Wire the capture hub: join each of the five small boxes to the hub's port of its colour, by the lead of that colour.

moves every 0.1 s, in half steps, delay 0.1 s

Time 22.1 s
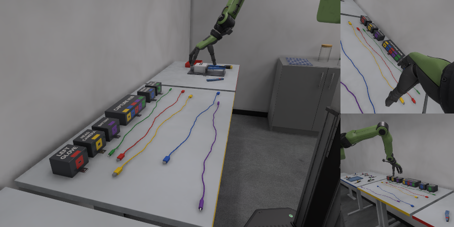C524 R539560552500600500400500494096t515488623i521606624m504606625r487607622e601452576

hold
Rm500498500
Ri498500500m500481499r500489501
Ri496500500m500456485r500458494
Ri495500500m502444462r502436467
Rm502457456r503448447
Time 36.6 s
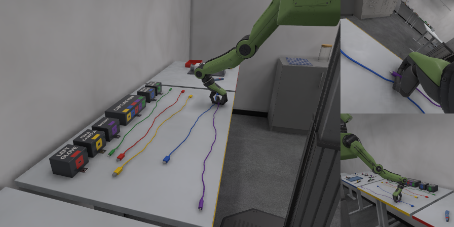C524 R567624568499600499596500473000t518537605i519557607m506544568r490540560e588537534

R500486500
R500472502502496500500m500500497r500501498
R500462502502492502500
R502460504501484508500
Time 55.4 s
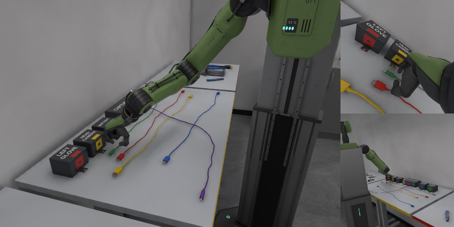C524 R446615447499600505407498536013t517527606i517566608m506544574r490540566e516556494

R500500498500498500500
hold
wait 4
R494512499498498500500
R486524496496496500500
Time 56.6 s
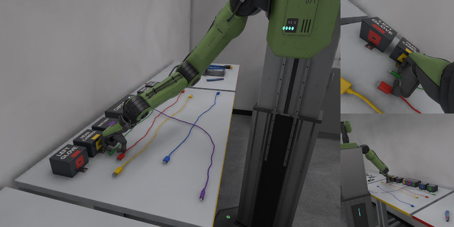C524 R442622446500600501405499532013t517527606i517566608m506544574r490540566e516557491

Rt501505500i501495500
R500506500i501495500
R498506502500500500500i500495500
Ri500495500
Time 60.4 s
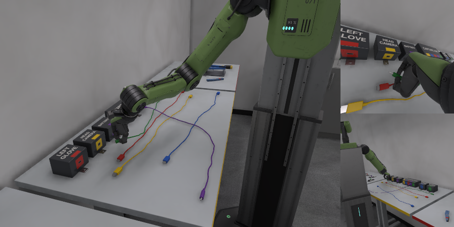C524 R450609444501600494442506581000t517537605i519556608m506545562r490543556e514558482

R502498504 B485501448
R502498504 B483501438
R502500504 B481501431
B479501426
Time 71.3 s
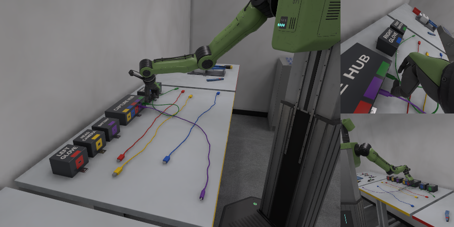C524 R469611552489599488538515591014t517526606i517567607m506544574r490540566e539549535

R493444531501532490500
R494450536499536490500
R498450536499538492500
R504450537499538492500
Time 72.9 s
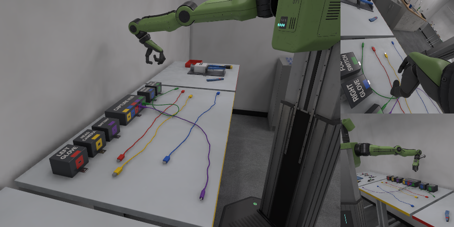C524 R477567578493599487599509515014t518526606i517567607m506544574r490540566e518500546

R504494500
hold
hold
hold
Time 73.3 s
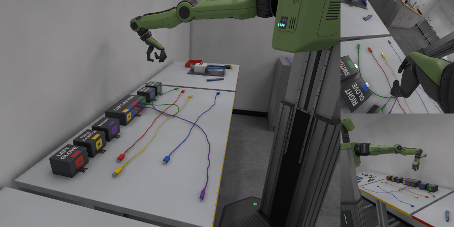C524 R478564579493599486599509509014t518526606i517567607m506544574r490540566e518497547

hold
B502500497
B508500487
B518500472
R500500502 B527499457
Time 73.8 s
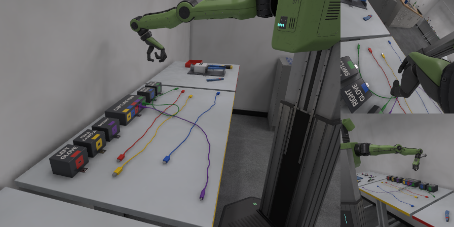C524 R479564580493599486599509508014t518526606i517567607m506544574r490540566e518498548

R498502504 B535498445
B541498436
R500502502500500500500 B546497430
R500500500 B549497424
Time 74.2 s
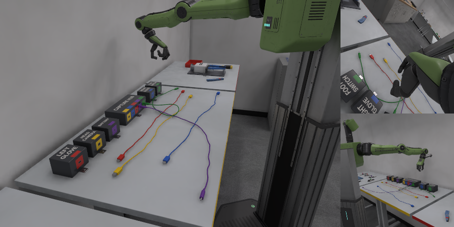C524 R483564597491599487599509493014t518526606i517567607m506544574r490540566e517498560

B549497423
B547497426
R502500500 B544497430
B539497438
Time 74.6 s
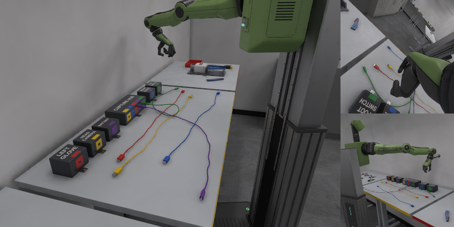C524 R493565620488599490596508472014t518526606i517567607m506544574r490540566e518498576

B532498451
R500498498 B524499464
R498498496 B514499479
R498498496
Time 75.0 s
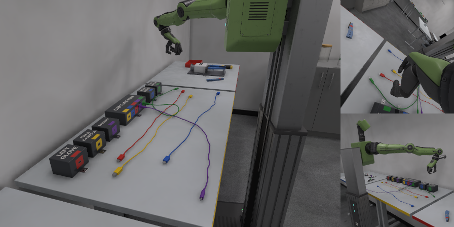C524 R503565634487599491590508458014t518526606i517567607m506544574r490540566e521498587

R500498496
hold
hold
hold
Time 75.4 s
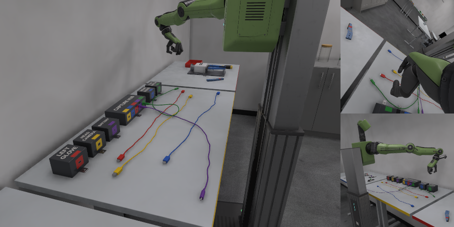C524 R504564635487599492590509457014t518526606i517567607m506544574r490540566e521498588

B500500500
R500504500
R502512498e500512500
R500524498e500528500
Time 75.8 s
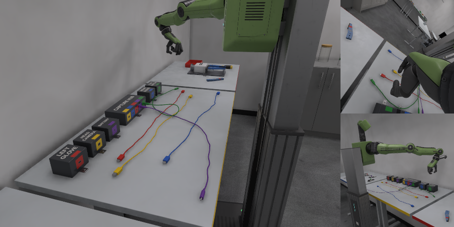C524 R503565635487599492590509457014t518526606i517567607m506544574r490540566e521498588

R498536500e500540500
R498546502e500544500
R500556500e500546500
R500554500e500546500
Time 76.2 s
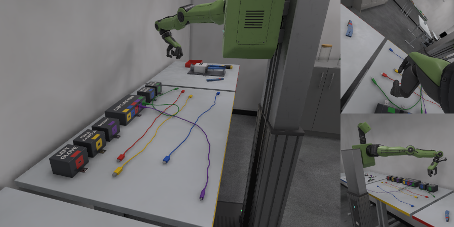C524 R503572635487599492590509457014t518526606i517567607m506544574r490540566e521505588

R500550500e500548500
R500548500e500546500
R500548500e500546500
R498546502e500546500
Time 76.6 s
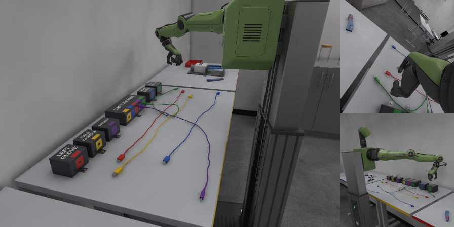C524 R504583635486599492590509457014t518526606i517567607m506544574r490540566e521515588

R498548502e500546500
R500546500e500546500
R500546500e500546500
R500546500e500546500
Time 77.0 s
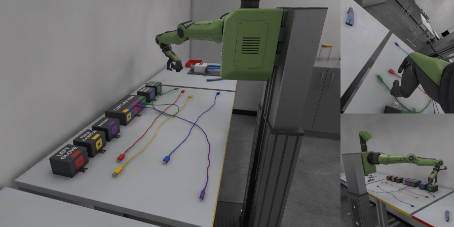C524 R503593635486599492590509457014t518526606i517567607m506544574r490540566e521525588

R500548500e500546500
R500548500e500546500
R500546500e500546500
R500540500e500546500
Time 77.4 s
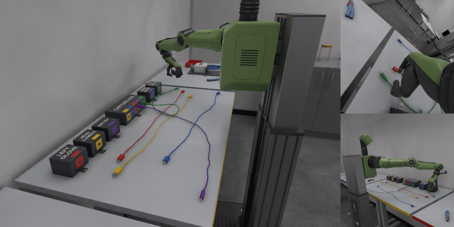C524 R504603635486599492590509457014t518526606i517567607m506544574r490540566e521535588

R500528500e502540500
R500516500e500526500
hold
hold
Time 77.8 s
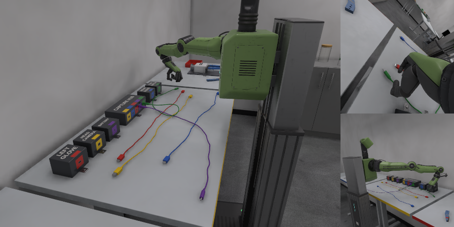C524 R503609635487599492590508457014t518526606i517567607m506544574r490540566e521543588

hold
hold
R506512497500502496500
R515524494501504490500
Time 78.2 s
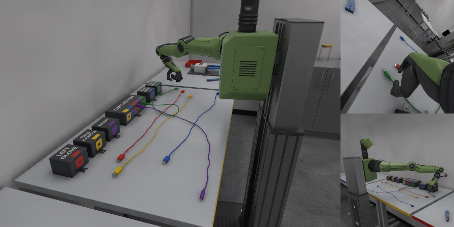C524 R504609635487599492590508457014t518526606i517567607m506544574r490540566e521543588

R517528492501504488500
R515524494501504490500
R511516495501502494500
R504506498
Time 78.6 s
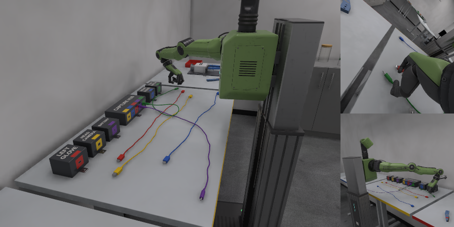C524 R507614634493600493589503454014t518526606i517567607m506544574r490540566e521546587

hold
hold
hold
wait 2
R500510502504498496500
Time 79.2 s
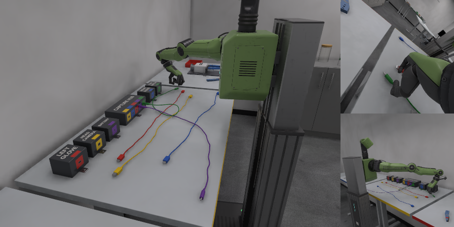C524 R507615634494600493589502454014t518526606i517567607m506544574r490540566e521547587

R499524506511496493500
R499536506513494491500
R501540506511494493500
R502532504508494497500
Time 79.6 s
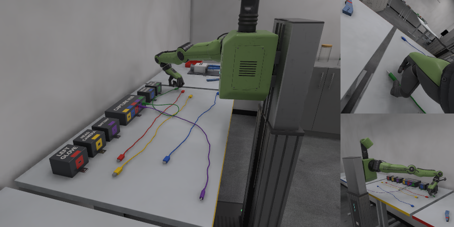C524 R508620635499600499590501457014t518526606i517567607m506544574r490540566e521552586

R500520502504496498500t500504500i500496500
R500510500
Rt500504500i501495500
Rt500503501i500496501
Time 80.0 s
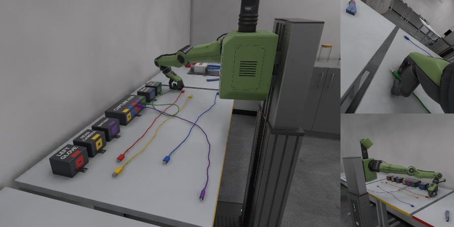C524 R508624635500600502591501459010t518529606i518564607m506544574r490540566e521556585

Ri500496501
Rt500502500i500496501
R498504500t500503500i501495501
Ri501495500
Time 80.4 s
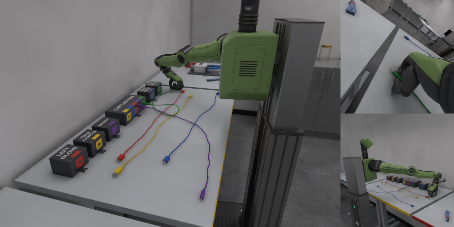C524 R508624635500600502591501459005t518532607i518560608m506544574r490540566e521556585

Ri500498500
Rt501508495i501492495m500500499r500500499
Rt502518489i503484489m500500497r500500497
Rt504525483i505478484
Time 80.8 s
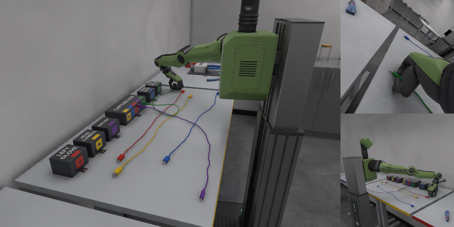C524 R508624635500600502591501459001t517534606i519557606m506544574r490540566e521556585

Rt504523485i505480486m500500497r500500497
Rt504523485i505478485m500500497r500500497
R500500502t504522486m500500497
R500488502498500500500m500500497r500500497
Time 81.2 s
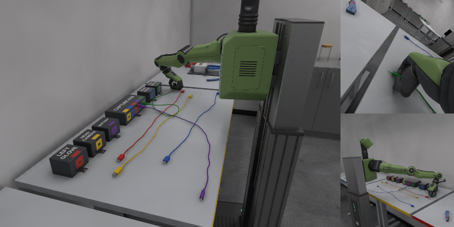C524 R508624635500600502591501459000t517537604i519556606m507544570r490540562e521556585

R498472502496502502500m500500497r500501497
R497452506493508507500
R495440510493510513500t504522485i506478483m500500497r500501497
R497440512494510515500
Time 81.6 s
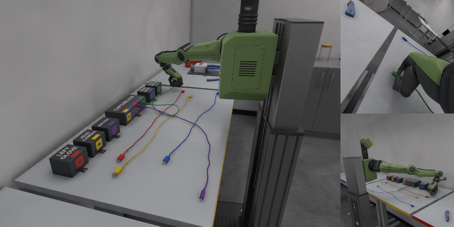C524 R507617636497600499590503456000t517537605i519556607m507544566r490541558e521553586

R495454510495508513500
R497474506497504508500m500501498r500501499
R498490502
R498498500500500500500
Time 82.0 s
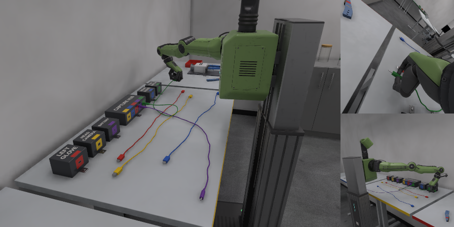C524 R506609638489599497587508452000t517537605i519556607m507544564r490542556e522544588

hold
hold
R500492500e500492500
R500480500e500478500
R500464500e500464500
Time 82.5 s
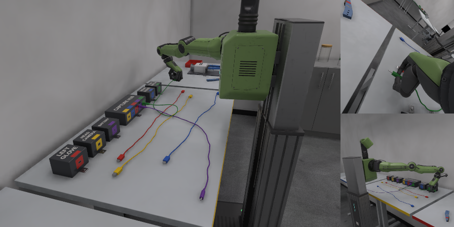C524 R506609638489599497587508452000t517537605i519556607m507545563r490542556e522543588

R502450498e500458500
R502444498e502454500
R500446498e500452500
R500450498e500452500
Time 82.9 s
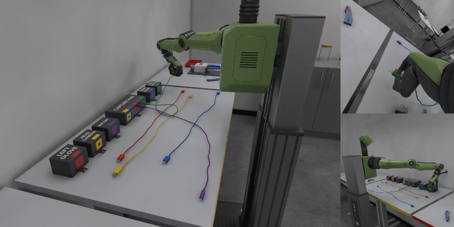C524 R506599638489599497587508452000t517537605i519556607m507545563r490542556e523535589

R500452498e500452500
R500450498e500452500
R500450498e500454500
R500452498e500454500
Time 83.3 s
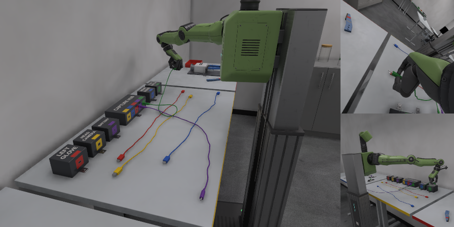C524 R506589638489599497587508452000t517537605i519556607m507545563r490542556e523525589

R500458498e500454500
R500466498e498454500
R500480500e500468500
hold
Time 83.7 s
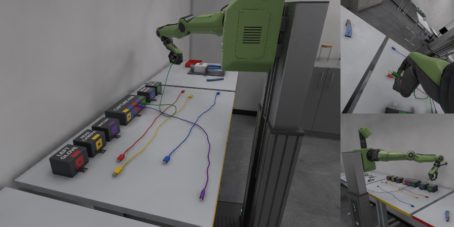C524 R506580638489599497587508452000t517537605i519556607m507545563r490542556e522515588

R500500500
hold
hold
hold
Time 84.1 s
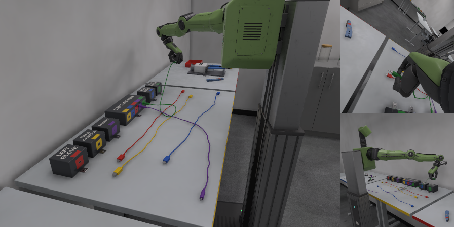C524 R506580638489599497587508452000t517537605i519556607m507545563r490542556e522514588

Rt505522486i506477482r500501500
hold
hold
hold
R496504502502494500500
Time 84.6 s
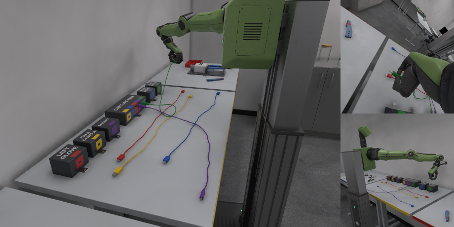C524 R506579638489599497587508452000t518537605i519556607m507545563r490543556e522514588

R492510503502488500500
R488518503504480498500
R483524504504472498500
R479530504504466498500
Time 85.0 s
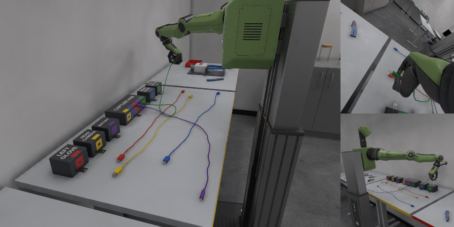C524 R505581638489599498591509459000t518537605i519556607m507545563r490543556e522517587

R480534502504464498500
R480536498504464496500
R481534494504462496500
R481532492504462496500
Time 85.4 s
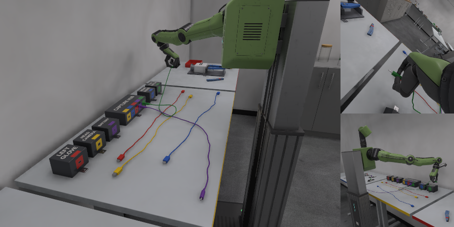C524 R501588639492600498598508483000t518537605i519556607m507545563r490543556e522528584

R483532490504462498500
R485530488502462498500
R485528486502462498500
R488526485502462498500
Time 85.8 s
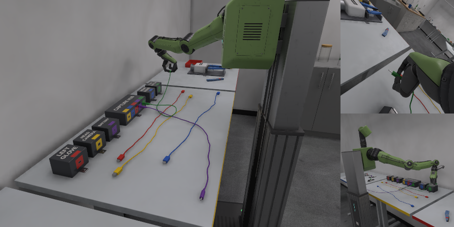C524 R497595637494600498599506511000t518537605i519556607m507545563r490543556e525541581

R488528481502462498500
R490526479504464498500
R492524479504464498500
R492522477502462498500
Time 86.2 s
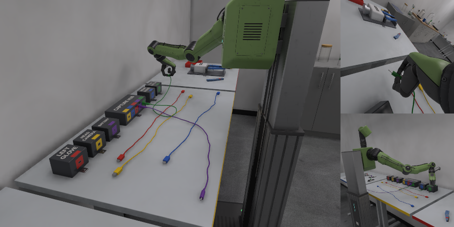C524 R495601633496600499593504537000t518537605i519556607m507545563r490543556e531551578

R493522473502462498500
R495522471502462500500t504522487i506477481
R497522472502462500500
R499522472502462500500
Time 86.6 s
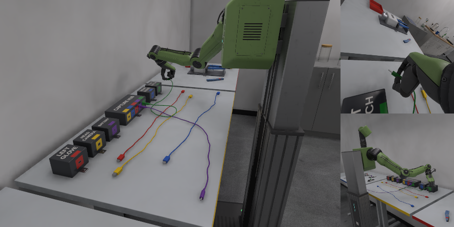C524 R494605628498600501579502561000t518537605i519556607m507545563r490543556e540559575

R499522470502464500500
R499522468502464500500
R500522466502462500500
R502522464502462500500
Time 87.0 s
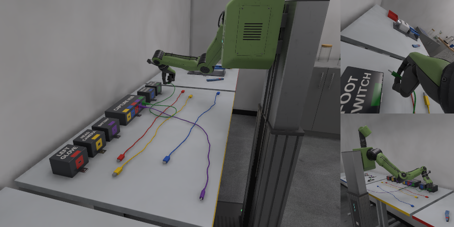C524 R494610622498600502560500580000t518536605i519556607m507545563r490543556e549565573

R500522464502464502500
R497520468500468502500
R495518473500474502500
R490516483498482502500
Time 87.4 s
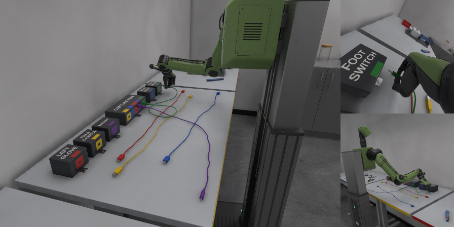C524 R494614615496600503538499593000t518536605i519556607m507545563r490543556e558569571

R487514491498488502500
R488510497498494502500
R492504499
hold
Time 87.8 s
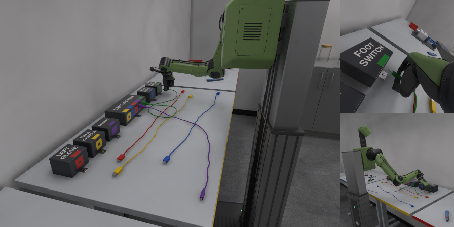C524 R492617613495600501528501596000t518536605i519556607m507545563r490543556e560570570

hold
hold
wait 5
R494500501498498498500
R488500503498496498500
